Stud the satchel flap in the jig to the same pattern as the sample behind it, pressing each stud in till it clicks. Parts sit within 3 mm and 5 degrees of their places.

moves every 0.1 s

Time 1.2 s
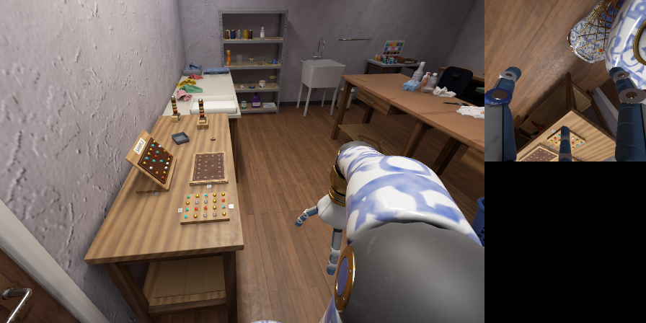C535 R555621339500600501405501468142t500418647i571541647m429541647e527536265

hold
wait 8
R500500500500501500500
R500500500500504500500t500506500i495497500m505497500
R500500500500507500500t500512500i490494500m510494500
R500500500500505500500t500511500i490494500m510494500
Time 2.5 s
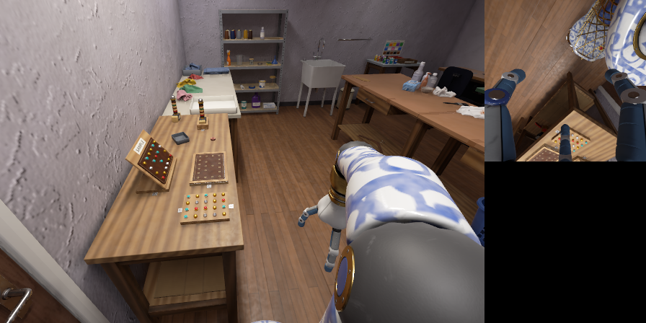C535 R555621339500600501403501474130t500427647i563536647m437536647e527536265

R500500500500502500500t500509499i491495499m509495499
Rt500506500i491495500m509495500
Rt500505500i490495500m510495500
Rt500506500i490494500m510494500
Rt500507500i490494500m510494500 B500499501
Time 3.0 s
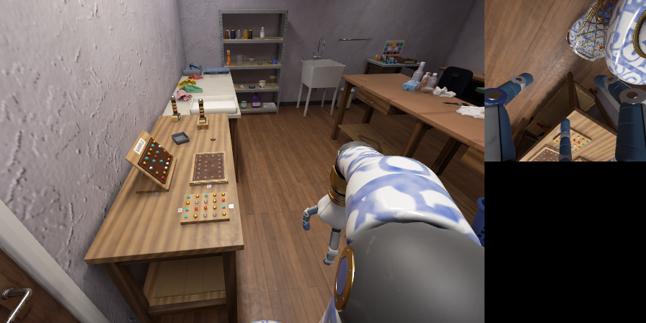C535 R555621339500600501403501475101t500438647i549528647m451528647e527536265

Rt500508500i490494500m510494500 B501496503
Rt500508500i490494499m510494499 B503492507
Rt500508500i490494495m510494495 B506487512
Rt500508500i490494490m510494490 B508482516
Rt500508500i489494487m511494487 B509478520
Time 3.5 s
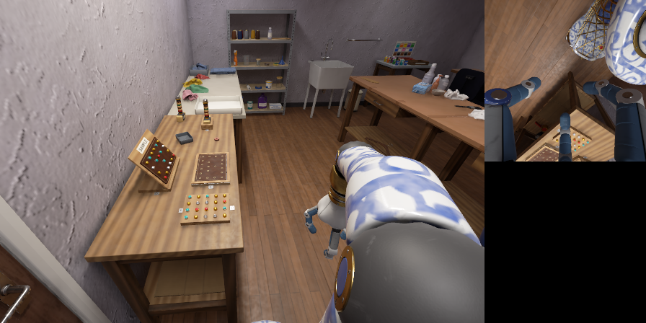C535 R555621339501600501403501475067t500450647i532519640m468519640e526536264

Rt500511496i490494491m510494491 B511473524
Rt500512491i490494495m510494495 B513469527
Rt500512489i491495499m509495499 B514465531
Rt500512490i495497499m505497499 B516462535
Rt500510494i496498500m504498500 B518458538
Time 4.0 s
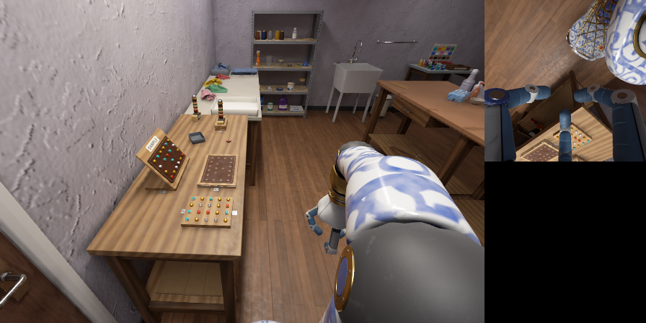C535 R555621339500600501403501475035t500469634i520511633m480511633e525536264

Rt500507497 B520454541
Rt500505499i498499500m502499500 B521451544
Rt500505500 B523448547
Rt500505500 B524445549
Rt500504499i497498498m503498498 B525442552
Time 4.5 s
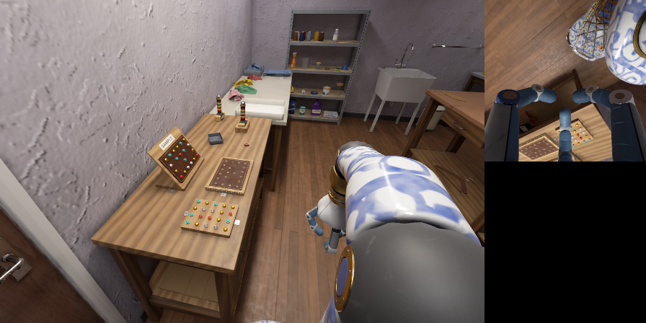C535 R555621339501600501403501475027t500478633i518510633m482510633e527536265

Rt500501500i500499500m500499500 B526440554
Rt500501500i501500500m499500500 B528438556
Ri501501501m499501501 B528437557
B529436558
B530434559
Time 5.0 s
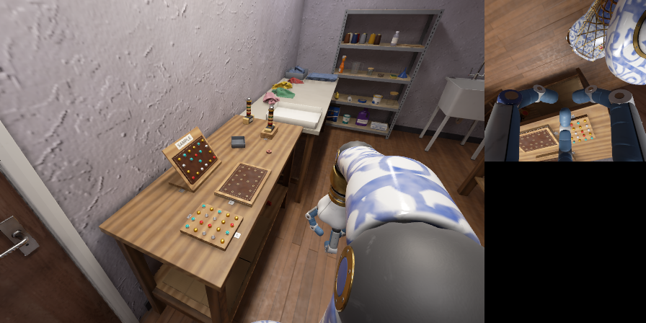C535 R555621339500600501403501475025t500480632i518510633m482510633e527536266

B530433561
B530433561
B530433561
B530433561
B530433561
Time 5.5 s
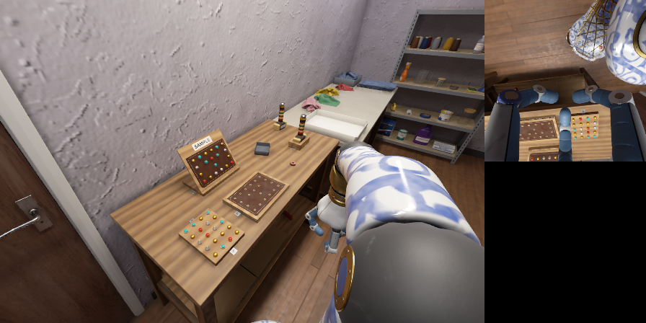C535 R555621339500600501403501475025t500480632i518510633m482510633e524536263

B530434559
B529435558
B528436558
B528438556
B527440554
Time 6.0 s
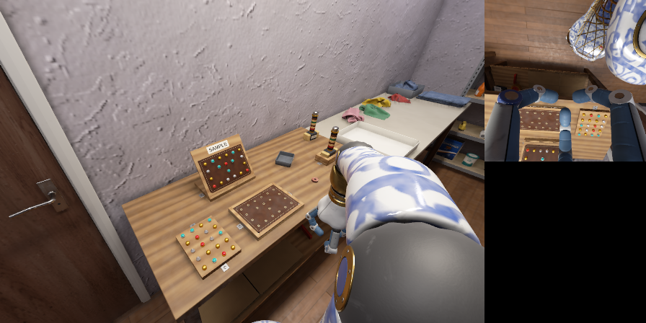C535 R555621339500600501403501475025t500480632i518510633m482510633e524536263

B526442552
B524445550
B523448548
B521450545
B520453541
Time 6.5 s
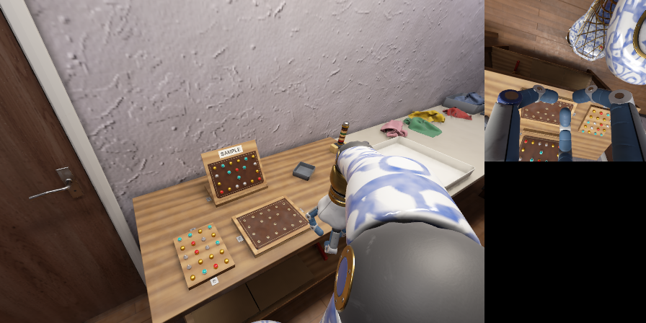C535 R555621339500600501403501475025t500480632i518510633m482510633e525536264

B518457538
B517461535
B515465532
B513469528
B511473524
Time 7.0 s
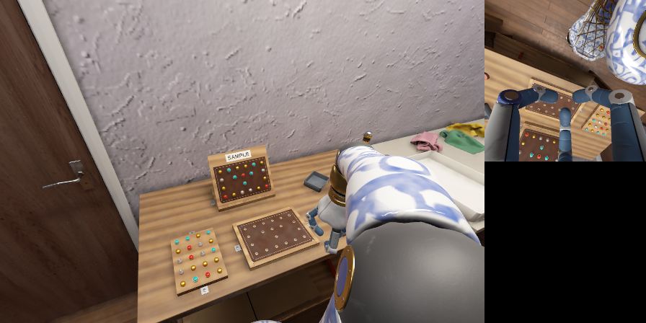C535 R555621339500600501403501475025t500480632i518510633m482510633e526536264

B509477521
B507481517
B506486512
B504491508
B502495504
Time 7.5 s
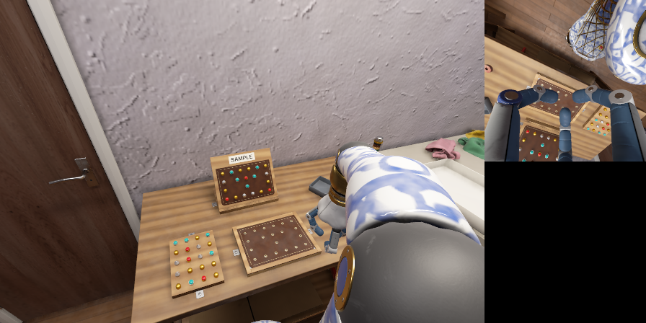C535 R555621339500600501403501475025t500480632i518510633m482510633e527536265

hold
hold
hold
R490500505500502500500
R479500510500503500500
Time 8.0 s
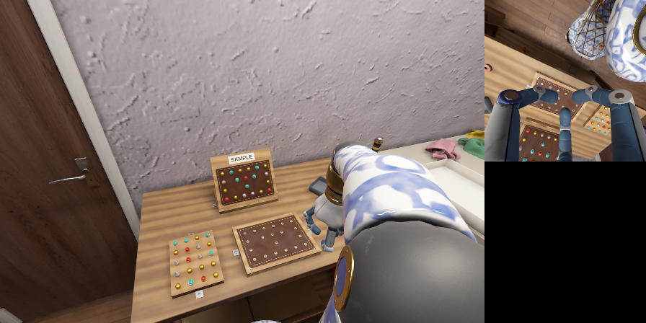C535 R552621340500600501403501477025t500480632i518510633m482510633e527536266

R469505515500504500500
R464511518500506500500
R462514519500506500500
R461515519500506500500
R461516519500506501500
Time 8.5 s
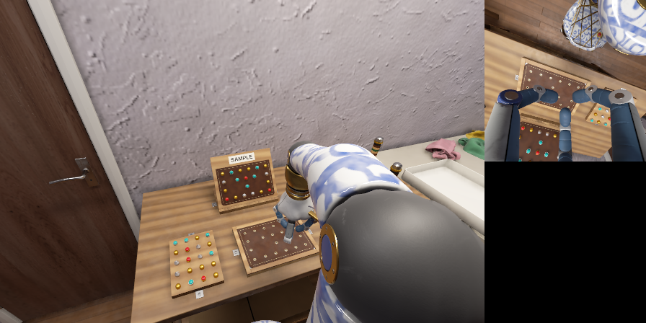C535 R534627349501600500401501486025t500480632i518510633m482510633e527535273

R461517520500506501500
R462518520501506500500
R461519519501506500500
R461520519500506501500
R461520519500506501500
